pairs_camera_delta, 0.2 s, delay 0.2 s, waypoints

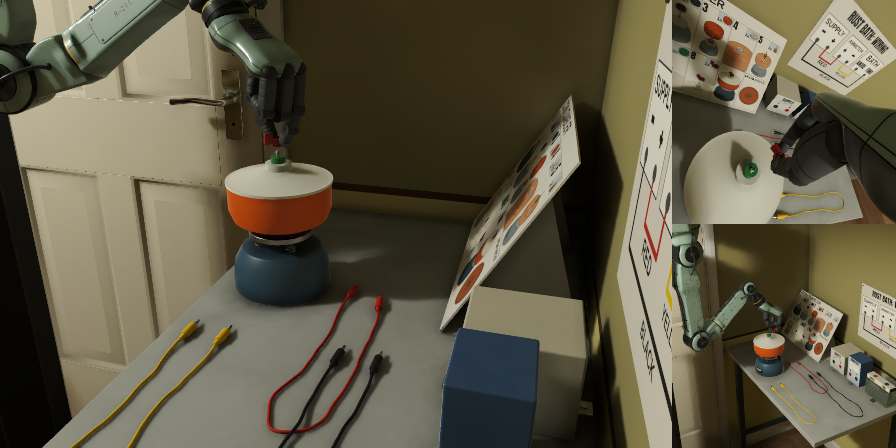R -84 -130 896, 1 92 38, 74 25 -63, 1, tips 21 42 148, 21 71 150, 8 54 76, -14 51 68. Base. Camera 485, -1 -92 -38

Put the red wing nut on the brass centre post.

position x=-3 y=-4 z=+32 rotation rx=+0.1 ry=+5.9 rz=+2.6 grip=-1 thumb thumb_x=+1 thumb_y=+11 thumb_z=-3 index index_x=+2 index_y=-11 index_z=-4 middle middle_x=+0 middle_y=-1 middle_z=+1 ring ring_x=+0 ring_y=+0 ring_z=+0 | base forward=+0 left=+0 turn_left=+0.1
